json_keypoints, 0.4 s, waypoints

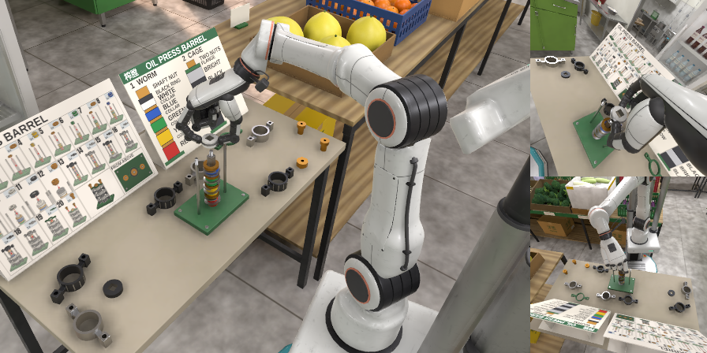R 540 -171 220, -5 13 -99, 92 38 0, 20, tips 24 38 155, 25 96 156, 9 63 89, -14 61 79, -31 60 72. Base. Camera 73 635 959, 27 -69 -67, -91 -41 6
{"arm": {"points": [546.6, -186.4, 338.9, 521.8, -178.6, 220.1, 559.2, -163.2, 220.1], "thumb": [24.0, 37.8, 154.6], "index": [24.7, 95.9, 156.1], "middle": [9.0, 63.3, 89.0], "ring": [-14.1, 60.6, 79.4], "little": [-31.1, 59.9, 72.5]}, "base": [0.0, 0.0, 0.000]}

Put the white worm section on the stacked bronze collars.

{"arm": {"points": [544.7, -187.1, 321.9, 526.5, -176.5, 203.1, 549.2, -167.1, 203.0], "thumb": [25.7, 53.3, 148.8], "index": [27.1, 79.9, 150.0], "middle": [9.0, 63.4, 88.9], "ring": [-14.2, 60.9, 78.9], "little": [-30.6, 59.8, 72.5]}, "base": [-0.1, -0.1, 0.000]}
